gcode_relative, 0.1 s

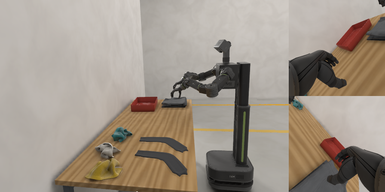R 533 -147 202, 20 5 -98, 95 25 21, 51, tips 12 7 105, 18 71 105, 4 71 105, -11 72 102, -23 73 92. L 533 183 199, 20 -5 -98, -94 25 -21, 50, tips 12 -8 105, 18 -71 105, 3 -71 105, -11 -72 102, -23 -73 92. Base. Camera 411 2183 676, 21 -95 -22, -98 -20 -6

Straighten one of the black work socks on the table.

T1 G91 G1 X0.0 Y0.0 Z0.0 A0.0 B0.0 C0.0 S51.3
T2 G91 G1 X0.0 Y0.0 Z0.0 A0.0 B0.0 C0.0 S50.9
M100 (base) 3.1 27.9 0.0
